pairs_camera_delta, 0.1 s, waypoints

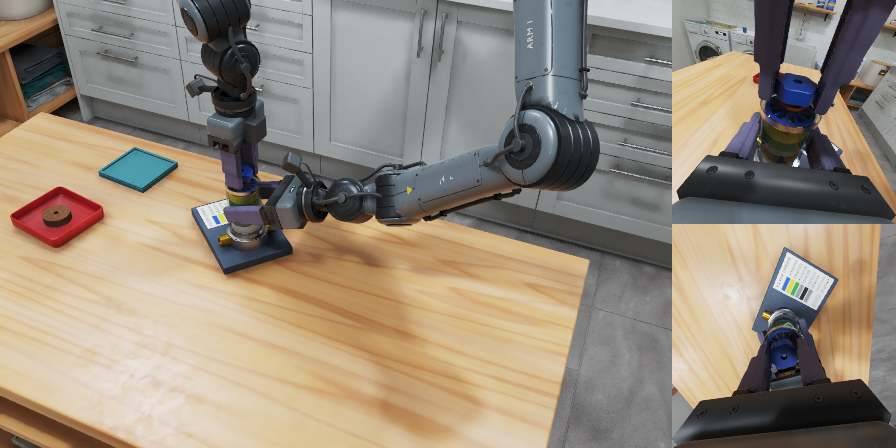R -158 -84 1134, -1 78 62, 45 -55 70, 37. L -164 -37 1175, -92 0 40, 32 -59 74, 61. Base. Camera 809, 1 -78 -63

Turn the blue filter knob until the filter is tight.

R: position x=+0 y=+0 z=+0 rotation rx=+0.1 ry=+7.4 rz=+6.1 grip=-6 | L: position x=+0 y=+1 z=-1 grip=-6 | base forward=+0 left=+0 turn_left=+0.0
